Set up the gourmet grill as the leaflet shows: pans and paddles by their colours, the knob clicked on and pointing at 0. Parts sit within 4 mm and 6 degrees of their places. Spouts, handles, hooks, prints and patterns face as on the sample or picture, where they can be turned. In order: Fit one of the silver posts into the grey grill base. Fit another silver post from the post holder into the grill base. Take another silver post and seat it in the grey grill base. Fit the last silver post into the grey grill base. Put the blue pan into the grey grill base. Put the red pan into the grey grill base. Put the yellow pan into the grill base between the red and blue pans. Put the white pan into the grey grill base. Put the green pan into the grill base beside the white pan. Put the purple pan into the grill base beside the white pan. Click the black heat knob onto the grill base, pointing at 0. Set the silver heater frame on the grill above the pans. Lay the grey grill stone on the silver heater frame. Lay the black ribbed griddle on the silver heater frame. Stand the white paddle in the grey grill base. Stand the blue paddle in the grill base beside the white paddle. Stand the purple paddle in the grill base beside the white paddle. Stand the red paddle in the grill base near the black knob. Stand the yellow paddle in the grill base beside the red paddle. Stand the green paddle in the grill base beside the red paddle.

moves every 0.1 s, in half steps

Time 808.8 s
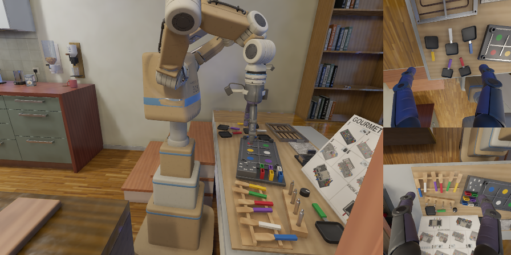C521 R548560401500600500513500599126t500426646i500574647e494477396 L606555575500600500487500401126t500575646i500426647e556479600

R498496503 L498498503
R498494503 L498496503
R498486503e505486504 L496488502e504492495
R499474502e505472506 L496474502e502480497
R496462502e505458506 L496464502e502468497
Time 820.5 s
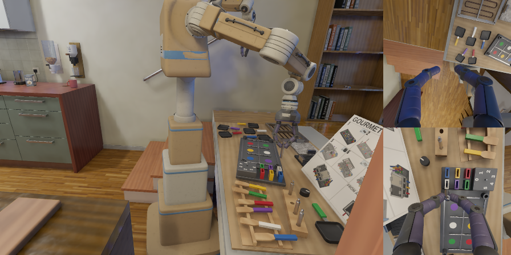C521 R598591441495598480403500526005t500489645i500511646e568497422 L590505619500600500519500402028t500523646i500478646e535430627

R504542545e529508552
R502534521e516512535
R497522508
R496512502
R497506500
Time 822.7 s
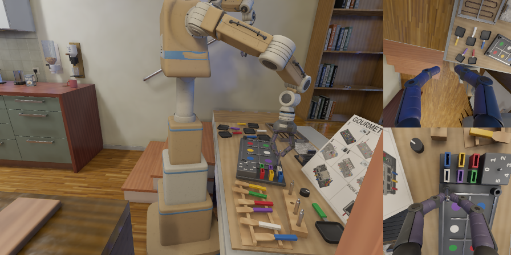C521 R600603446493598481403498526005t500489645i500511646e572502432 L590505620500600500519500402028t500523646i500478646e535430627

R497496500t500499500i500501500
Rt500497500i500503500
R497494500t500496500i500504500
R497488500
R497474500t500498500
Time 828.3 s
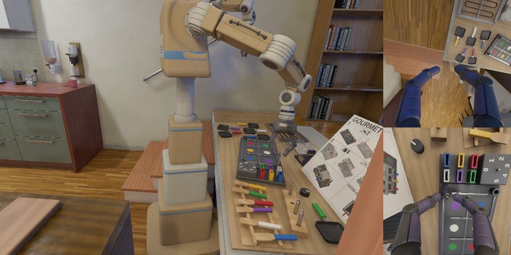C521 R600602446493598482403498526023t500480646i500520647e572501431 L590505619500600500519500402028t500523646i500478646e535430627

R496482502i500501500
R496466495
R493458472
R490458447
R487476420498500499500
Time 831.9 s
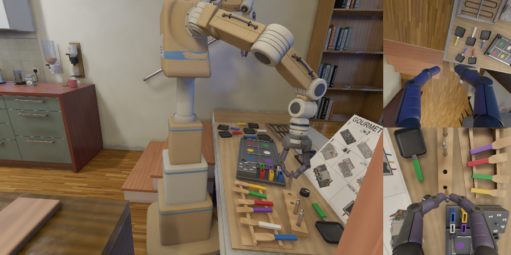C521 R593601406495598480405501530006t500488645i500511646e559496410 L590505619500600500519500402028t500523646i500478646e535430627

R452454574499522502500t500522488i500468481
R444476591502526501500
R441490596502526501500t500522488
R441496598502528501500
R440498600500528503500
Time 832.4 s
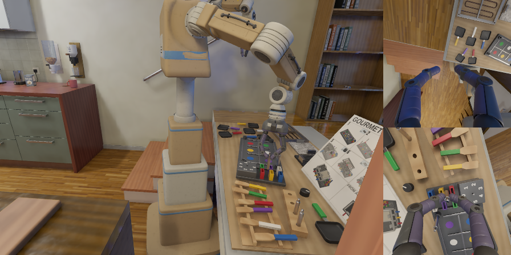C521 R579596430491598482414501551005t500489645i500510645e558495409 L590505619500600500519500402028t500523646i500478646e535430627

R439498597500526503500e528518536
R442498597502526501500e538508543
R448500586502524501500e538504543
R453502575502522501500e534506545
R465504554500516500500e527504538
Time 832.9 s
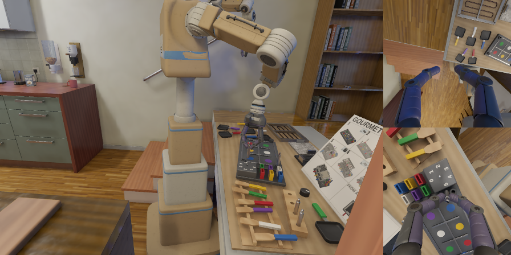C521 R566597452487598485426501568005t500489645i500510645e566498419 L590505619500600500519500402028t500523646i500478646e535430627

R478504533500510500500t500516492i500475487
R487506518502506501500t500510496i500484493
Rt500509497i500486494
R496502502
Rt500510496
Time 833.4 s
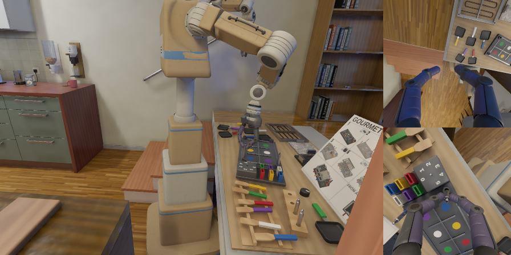C521 R564599455486598486429500570006t500488646i500511646e568499422 L590505619500600500519500402028t500523646i500478646e535430627

hold
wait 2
R498498499498500499500
R497502498
R497506498500500497500
R497508500
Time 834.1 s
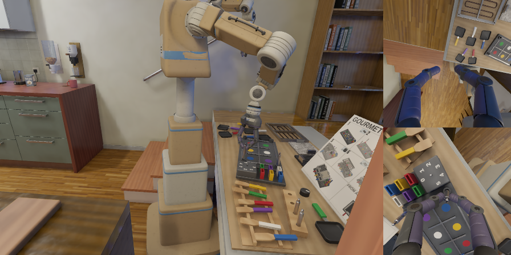C521 R564600454486598485429501570006t500488646i500511646e567500423 L590505619500600500519500402028t500523646i500478646e535430627

R497512500
R497514500
R497512500
R499508502
R497506500t500513494i500482492
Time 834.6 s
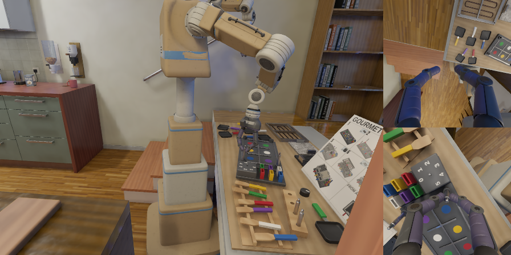C521 R564603455487598485429501570006t500488645i500511646e567502423 L590505620500600500519500402028t500523646i500478646e535430627

Rt500515493i500479490
Rt500517492i500476487
Rt500519491i500473485
Rt500515493i500478489
R498500499t500505498i500492497
R498498499t500499500i500501500
R497498500t500497500i500503500
R497496500t500496500i500504500
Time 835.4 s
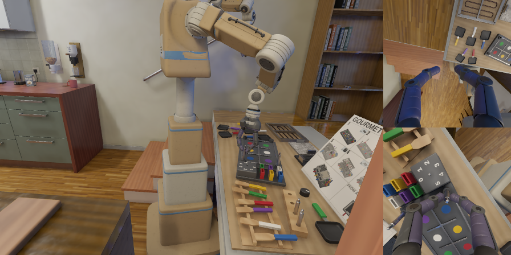C521 R564603455487598485429501570010t500486645i500513646e567502423 L590505619500600500519500402028t500523646i500478646e535430627

R497494500
R500488500
R500476503t500498500i500502500
R501466506t500498501i500502501
R500474503
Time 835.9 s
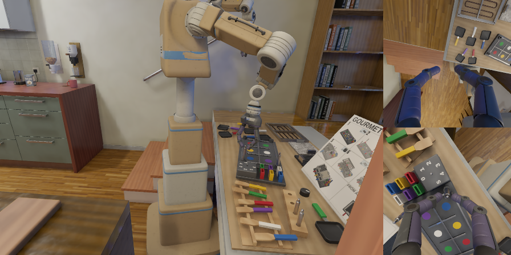C521 R564598455487598485429501570017t500482646i500517646e567500423 L590505619500600500519500402028t500523646i500478646e535430627

hold
Ri500501500
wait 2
R496496502
R495496504t500505500i500495500
hold
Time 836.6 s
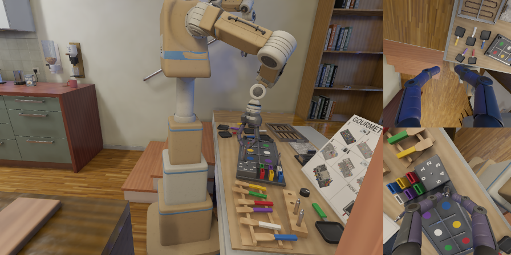C521 R564598455487598485429501570014t500484646i500516647e568499423 L590505619500600500519500402028t500523646i500478646e535430627

Rt500506500i500495500
R499500502t500504500i500495500
Rt500506498i500491497
R497500500t500512494i500483492
R497500500t500501500i500499500
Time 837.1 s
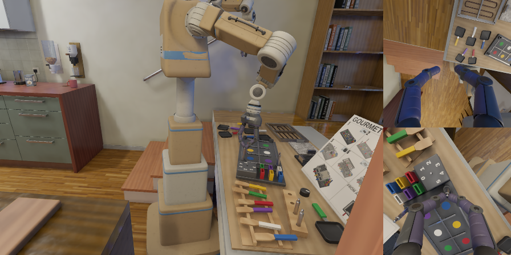C521 R564599455487598485429501570001t500491645i500509645e568500423 L590505619500600500519500402028t500523646i500478646e535430627

Ri500501501
Rt500503499i500496499
Rt500507497i500490496
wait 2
Rt500505498i500493497
R496504499t500510496i500485493
R497514498t500518491i500474485
R495520496t500522487i500468480
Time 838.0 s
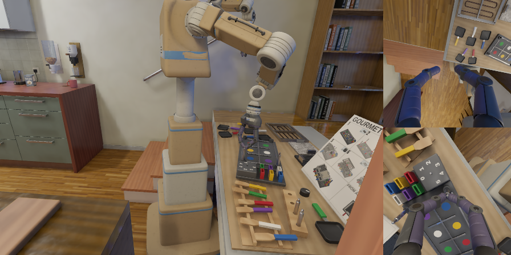C521 R564600455487598485429501570000t500492645i500508645e567500423 L590505620500600500519500402028t500523646i500478646e535430627

R497524498
R497524498t500521488
R498522496t500520489
R498518496
R498512496498500499500
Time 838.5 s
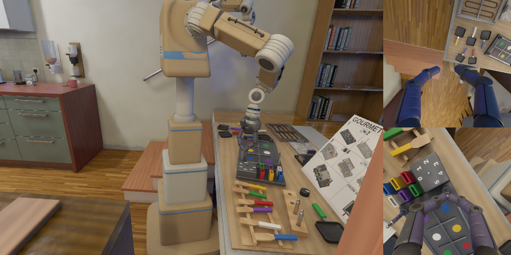C521 R564603456487598485429501570000t500493644i500508645e567502424 L590505620500600500519500402028t500523646i500478646e535430627

R498512496
hold
hold
R501504496t500517491i500473485
R501498496t500515493i500477488
R501498496t500513494i500479490
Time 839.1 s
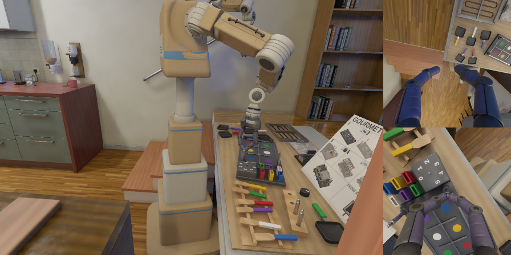C521 R564602455487598485429501570000t500492644i500508645e567502424 L590505620500600500519500402028t500523646i500478646e535431627

R500498497t500511495i500482491
Rt500510496i500484493
Rt500508496i500486494
Rt500507497i500489495
R500500497t500506497i500490496
Rt500505498i500493497
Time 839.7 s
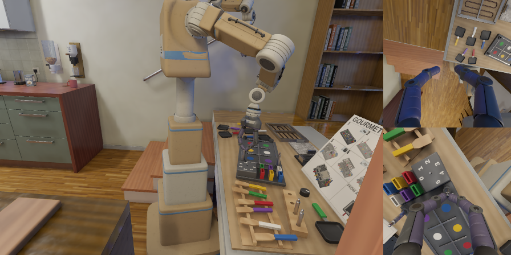C521 R564602455487598485429501570000t500492645i500508645e567502424 L590505620500600500519500402028t500523646i500478646e535430627

R501498498t500502499i500497499
Rt500499500i500501500
Rt500497500i500503500
Rt500495500i500504500
Rt500493500i500507500
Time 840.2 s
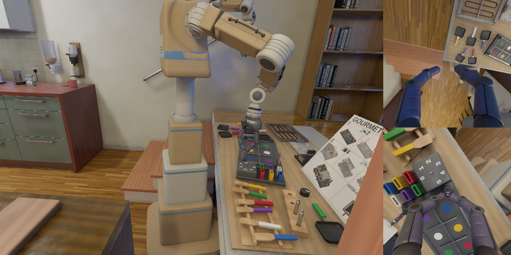C521 R565602455487598485429502570006t500488645i500512645e567502424 L590505619500600500519500402028t500523646i500478646e535430627

Rt500494501i500508501
R497496500i500505501
R497484500i500502501
R497466500t500499500
R503456480500490500500
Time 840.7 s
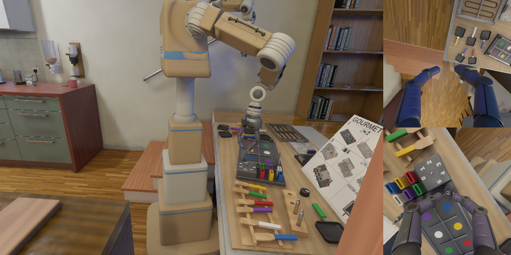C521 R565599455487598485429502570019t500482646i500518647e567500423 L590505619500600500519500402028t500523646i500478646e535430627

R513454450500478500500t500497500i500502500
R521468423499468502500
R524488408500462503500
R526502402502462501500e465472454
R529508402500462500500
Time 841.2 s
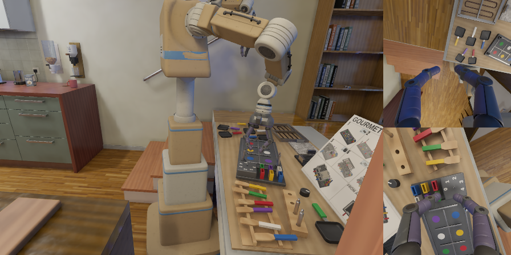C521 R571594435490598482412500548024t500479646i500520647e560492410 L590505619500600500519500402028t500523646i500478646e535430627

R529508402498460499500
R528508403498460499500
R526508402498460499500
R527508400500458500500
R527508400500460500500
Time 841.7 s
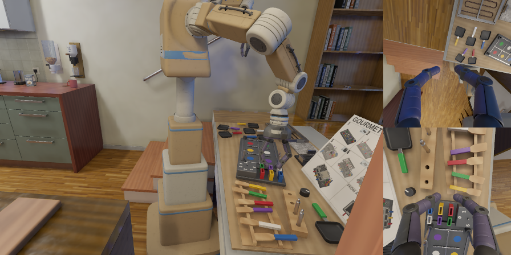C521 R579597409497598480401500514024t500479646i500520647e551488402 L590505619500600500519500402028t500523646i500478646e535430627

R527508400498460499500
R529508402498458499500
R527508400498458499500
R523504420498466499500
R516502442498476499500
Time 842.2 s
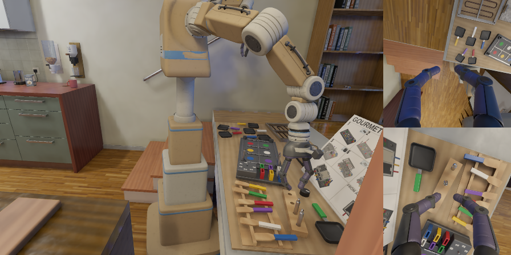C521 R587600383504598480402499480024t500479646i500520647e549489400 L590505619500600500519500402028t500523646i500478646e535430627

R507500470498486499500
hold
hold
hold
hold
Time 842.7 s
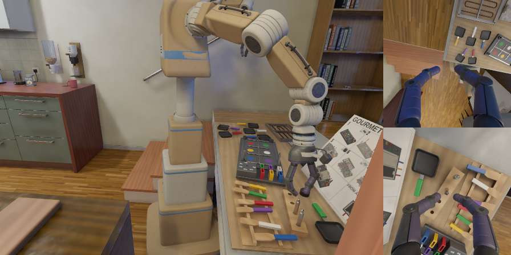C521 R588600379505598479404500474024t500479646i500520647e549489401 L590505619500600500519500402028t500523646i500478646e535430627

hold
R498496503
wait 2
R498510503503500500500
R498524503
R498536503
R496542502t500501500i500499500
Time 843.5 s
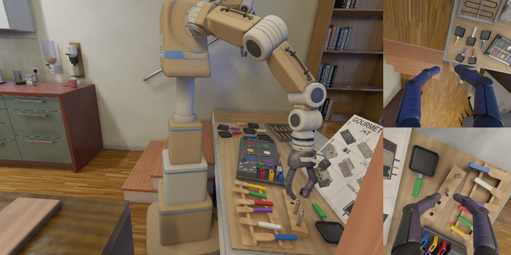C521 R589606380505598481403500474024t500479646i500520647e551493403 L590505619500600500519500402028t500523646i500478646e535430627

R496534502t500506498i500492497
R496520502t500505500i500495500
R499508502t500504500
Rt500503501i500498502
R496498502t500503500i500496500
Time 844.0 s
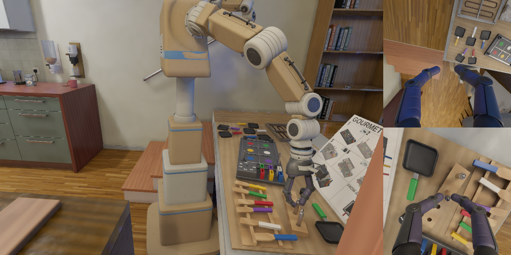C521 R589612380505598481403500474013t500485646i500515647e553498406 L590505619500600500519500402028t500523646i500478646e535430627

Rt500507498i500489496
Rt500501500i500498500
Rt500504499i500494498
Rt500508497i500489496
Rt500509496i500487494
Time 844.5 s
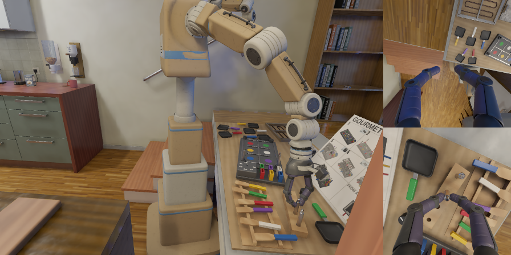C521 R588612379505598481403500474007t500488646i500512646e552498406 L590505619500600500519500402028t500523646i500478646e535430627

R498486503t500508497i500489496
R498468503t500506498i500490497
R498446513500496500500i500491497
R497428530500492500500t500505498i500492497e484442471
R494432558500486500500t500511495i500484492e482446474
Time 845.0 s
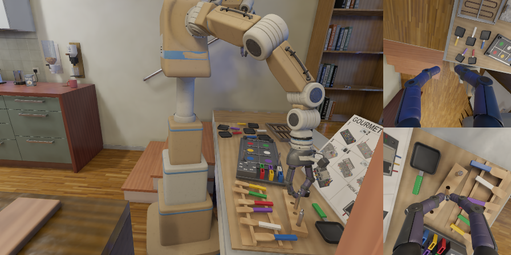C521 R589602382506598481404500471007t500488646i500512647e549490401 L590505619500600500519500402028t500523646i500478646e535430627

R492456587500480500500t500519491i500473485e490470487
R491478608500478500500t500523487i500467479e504490501
R492490614500478500500t500523487i500467480e520502513
R493496615500476500500e532506521
R493496615500476500500t500522488
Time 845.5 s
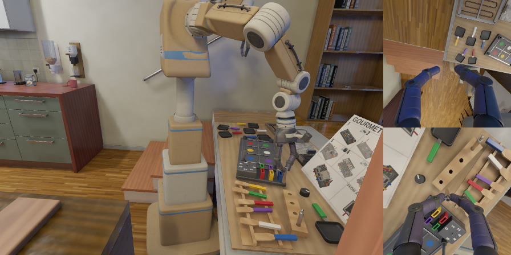C521 R587597409510598482412500453004t500490645i500511646e550486401 L590505619500600500519500402028t500523646i500478646e535430627

R491496611502478501500
R490498613502478501500
R492498614500476500500
R493496615500476500500
R492496614500478500500
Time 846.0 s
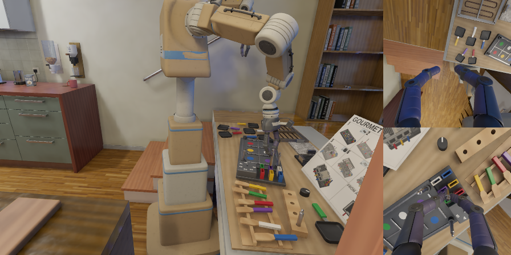C521 R586597438514598484424500436004t500490645i500511646e562490411 L590505619500600500519500402028t500523646i500478646e535430627

R492496614500478500500e558518579
R492498614500478500500
R494496611500478500500
R491496611500476500500
R491496611500476500500
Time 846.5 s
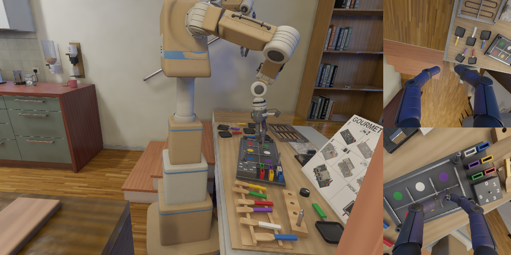C521 R585596467517598487438500421004t500490645i500511646e575496433 L590505619500600500519500402028t500523646i500478646e535430627

R492498614500476500500
R492498614500478500500
R492496614500478500500
R493496610500478500500
R493496610500476500500
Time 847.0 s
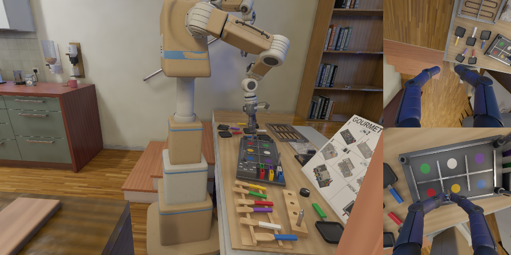C521 R583597497519598491456500410004t500490645i500511646e579500460 L590505620500600500519500402028t500523646i500478646e535430627

R492498607501476498500
R492500597501480498500
R493502582503484500500
R496504559503488500500
R497506538500490500500
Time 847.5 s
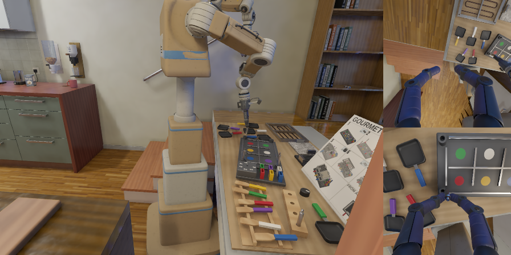C521 R582598521520598494472500404004t500490645i500511646e575501481 L590505620500600500519500402028t500523646i500478646e535430627

R498504519
R499502504501498498500
R498502499
R498500496
hold
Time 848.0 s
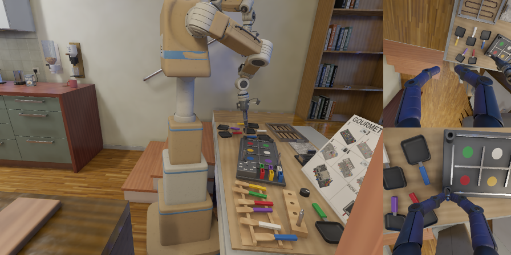C521 R582599524521598495474500403004t500490645i500511646e574502483 L590505620500600500519500402028t500523646i500478646e535430627

hold
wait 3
R498496493
R499496492
hold
hold
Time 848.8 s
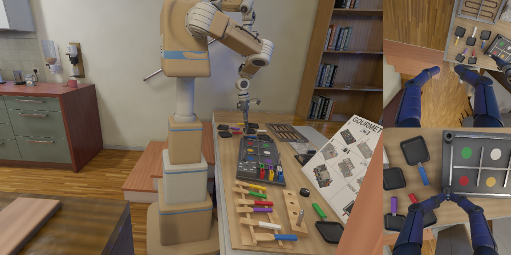C521 R582599523521598495474500403004t500490645i500511646e575502482 L590505620500600500519500402028t500523646i500478646e535430627

R497498498499500502500
R496500499498500503500
R496502499495500506500
R496506499
R497510498497500500500
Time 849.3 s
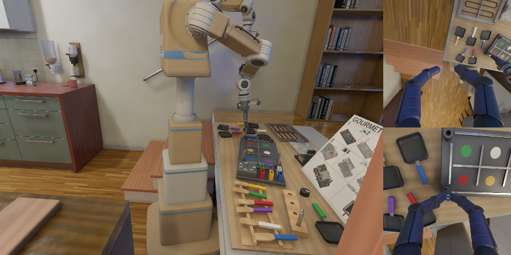C521 R582600524517598492474497403004t500490645i500511646e574502484 L590505620500600500519500402028t500523646i500478646e535430627

R497512498
R497512498
R498512496
R498510496
hold
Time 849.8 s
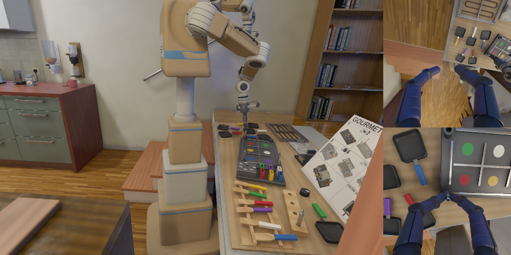C521 R581603524518598492474497403004t500490645i500511646e572504485 L590505620500600500519500402028t500523646i500478646e535430627

hold
hold
R498502496t500511495i500482492
R497500498t500499500i500499500
R497498498t500498500i500502500
Rt500496500i500504500
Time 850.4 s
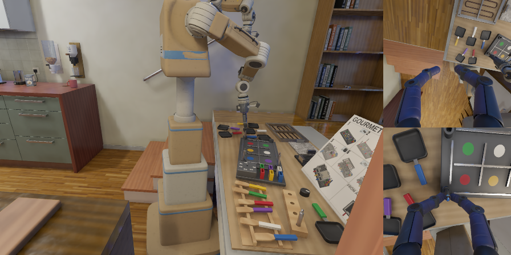C521 R581603524518598492474497403008t500488645i500513646e572504486 L590505620500600500519500402028t500523646i500478646e535430627

R498494496i500504500
R498490496
R500476497t500498500i500502500
R500466497t500497501
R500474497i500501500
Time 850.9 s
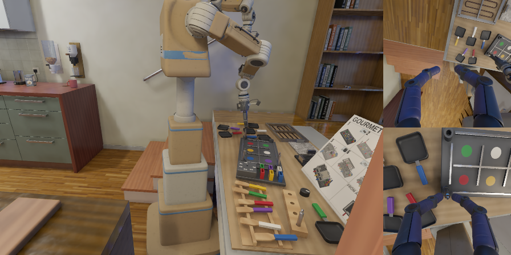C521 R582599524518598492475497403016t500484645i500517646e574502485 L590505620500600500519500402028t500523646i500478646e535430627

R500488497
Rt500499500
Ri500501500
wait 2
R498496496t500505500i500496500
hold
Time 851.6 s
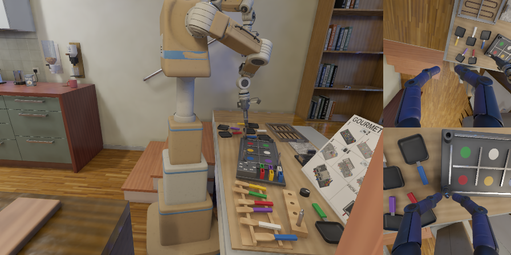C521 R582598524518598492475497403017t500483646i500517646e574501485 L590505620500600500519500402028t500523646i500478646e535430627

R497498498i500496500
R497500498t500504500i500495500
R497500498t500501500i500498500
R498500496t500506498i500491497
R498500496t500501500i500498500
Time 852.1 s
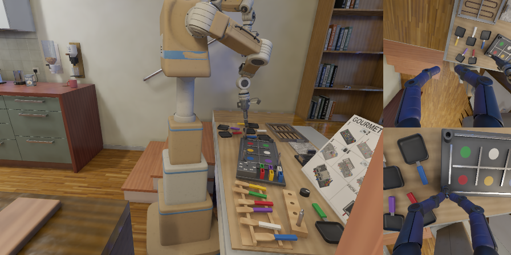C521 R582598524518598492475497403005t500489646i500511646e574502485 L590505620500600500519500402028t500523646i500478646e535430627

Rt500506498i500492497
Rt500510495i500485493
Rt500512495i500483492
Rt500510495i500485493
R498500499t500512495i500482492
R498506499t500517491i500475486
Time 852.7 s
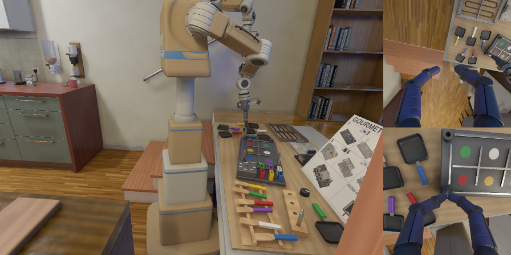C521 R582599524518598492474497403001t500491645i500509645e574502485 L590505620500600500519500402028t500523646i500478646e535430627

R498516499t500512494i500482491
R497522498t500513494i500480490
R495524496t500515493i500477488
R496526495t500517491i500474486
R498524496t500520489i500471483
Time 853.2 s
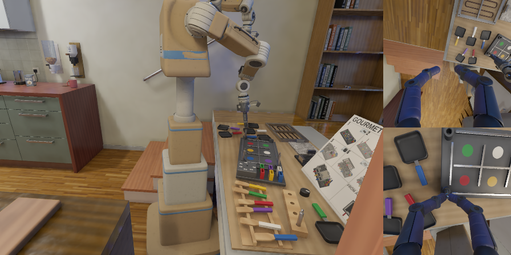C521 R582602524518598492474497403000t500492644i500508645e573504486 L590505620500600500519500402028t500523646i500478646e535430627

R498520496i500470482
R496518495t500520489
hold
hold
R495508496
